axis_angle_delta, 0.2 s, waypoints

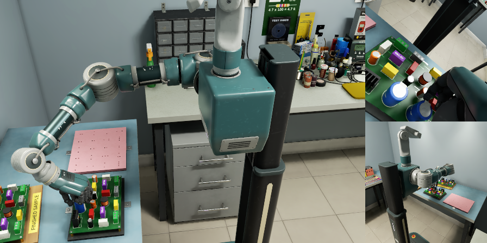R 500 35 52, 1 -1 -100, -100 -5 -1, 21, tips 15 21 124, 15 72 125, 6 43 71, -10 40 62, -22 40 55. Base. Camera 295 856 885, -12 -82 -56, -99 14 0

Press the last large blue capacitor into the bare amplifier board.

position: 0.1 -0.1 1.1; gripper: 2.1; thumb: 0.0 0.0 0.0; index: 0.0 0.0 0.0; middle: 0.0 0.0 0.2; ring: 0.0 0.0 0.2; little: 0.1 -0.1 0.3
base: 0.0 0.0 0.0
